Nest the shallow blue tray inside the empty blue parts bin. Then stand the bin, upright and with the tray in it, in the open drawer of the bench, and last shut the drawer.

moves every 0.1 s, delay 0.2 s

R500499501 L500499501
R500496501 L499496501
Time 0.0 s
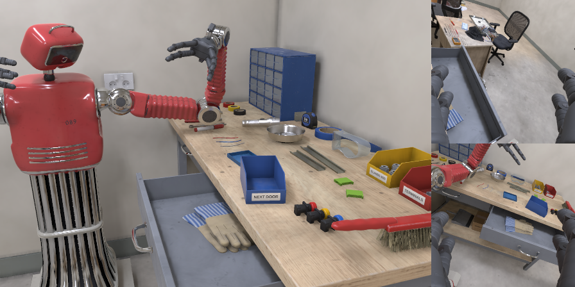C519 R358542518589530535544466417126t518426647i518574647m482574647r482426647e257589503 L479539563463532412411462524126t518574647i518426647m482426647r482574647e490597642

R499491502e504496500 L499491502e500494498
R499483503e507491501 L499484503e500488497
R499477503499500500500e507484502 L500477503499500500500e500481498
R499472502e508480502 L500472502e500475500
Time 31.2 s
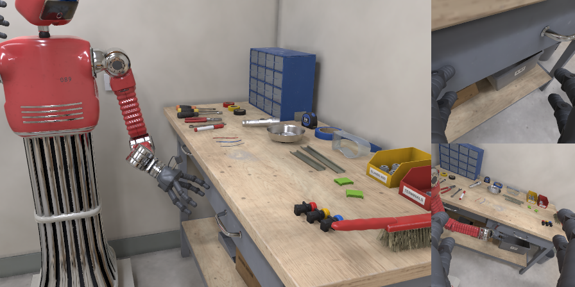C519 R358506518589529535544467417126t518426647i518574647m482574647r482426647e264558508 L484647541582553478474499403120t518569647i518434647m482431647r482569647e422633633

hold
Li500485495
Li500485494
Li500484494
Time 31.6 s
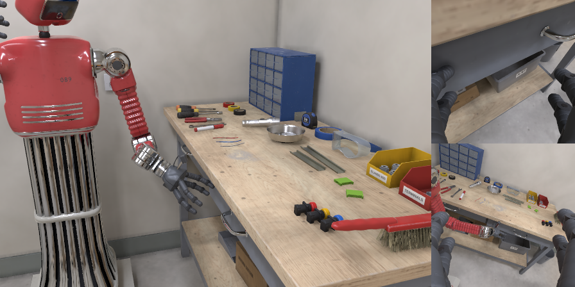C519 R358506518589529535544467417126t518426647i518574647m482574647r482426647e264558508 L488647542582553477474499404121t518569647i518433647m482431647r482569647e424632634

L507498503
L509498504
L511498505i500484494
L510498505i500484494
L509498504i500485494
L507498503
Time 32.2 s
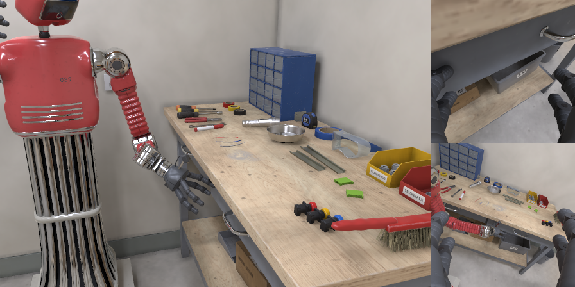C519 R358506518589529535544467417126t518426647i518574647m482574647r482426647e265558508 L490647543582553477474499404122t518569647i518431647m482431647r482569647e424632635

L507498503i500497498
L509498503i500499499
L511498503i500501500
L513499503i500501501
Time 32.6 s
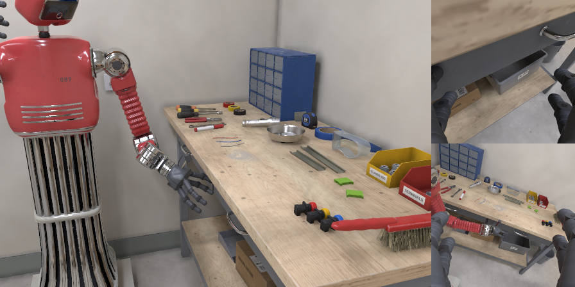C519 R358506518589529535544467417126t518426647i518574647m482574647r482426647e265558508 L492647544582553478474500403126t518569647i518422643m482431647r482569647e425632635

L501500501500500500500i500502502
L501499500500502500500i500503502
Li500503502
Li500505502
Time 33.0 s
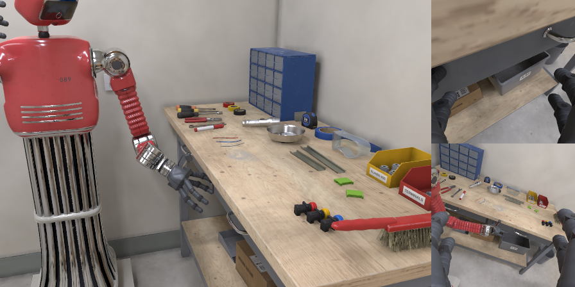C519 R358506518589529535544466417126t518426647i518574647m482574647r482426647e264558508 L492647544583552481477500403126t518569647i518425644m482431647r482569647e424632634

Li500505502
L501499499i500506502
Lt500501500i500505502m500499500r500501500
L495497498500503500500t500504500i500500502m500495500r500505500
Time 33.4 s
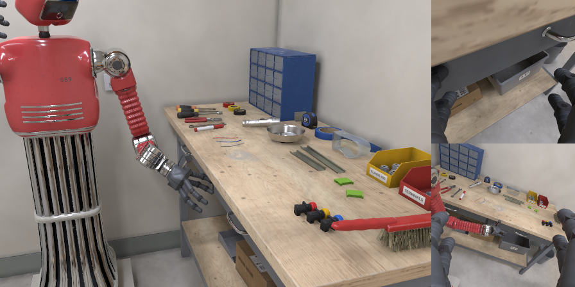C519 R358506519589529535544466417126t518426647i518574647m482574647r482426647e265558508 L492647544582553479475500403126t518569647i518427645m482431647r482569647e424632635

L486495496t500505500i500497501
L474493493t500503500i500496500e490503495
L462491489i500498499e483504490
L456488488e479504487
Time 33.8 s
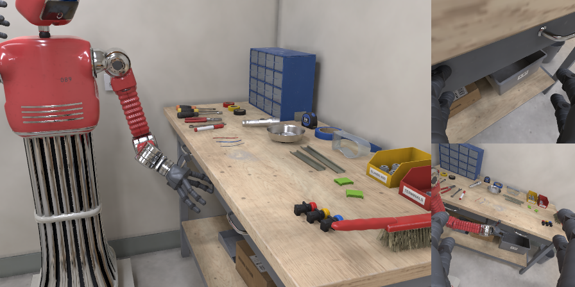C519 R358506519589530535544467417126t518426647i518574647m482574647r482426647e265558508 L491646544582552477473500404126t518572647i518429647m482428647r482572647e424632635

L456488488e477504486
L462490490e481503487
L473493493
L485495496
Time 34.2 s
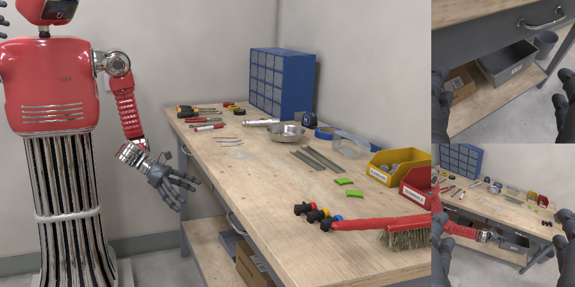C519 R358506519589530535544467417126t518426647i518574647m482574647r482426647e265558508 L474642538582553477473500404126t518574647i518427647m482426647r482574647e416634630

L494497499
hold
hold
hold
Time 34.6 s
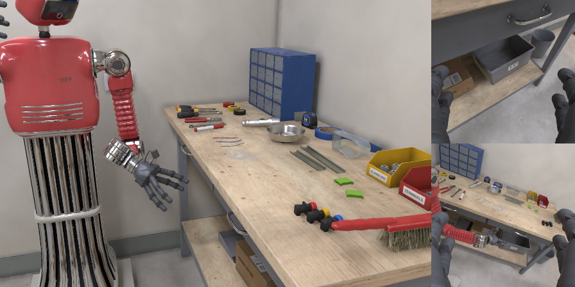C519 R358506519589530535544467417126t518426647i518574647m482574647r482426647e265558508 L466641536582553477473500404126t518574647i518426647m482426647r482574647e412635628

hold
hold
hold
hold
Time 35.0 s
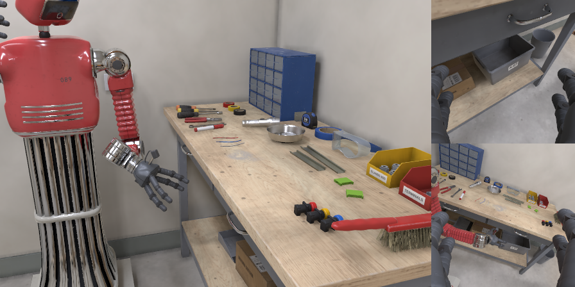C519 R358506519589530535544467417126t518426647i518574647m482574647r482426647e265558508 L466641536582553477473500404126t518574647i518426647m482426647r482574647e412635628

hold
hold
hold
hold
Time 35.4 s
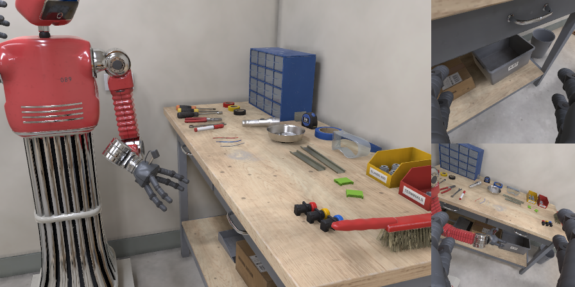C519 R358506519589530535544467417126t518426647i518574647m482574647r482426647e265558508 L466641536582553477473500404126t518574647i518426647m482426647r482574647e412635628

done
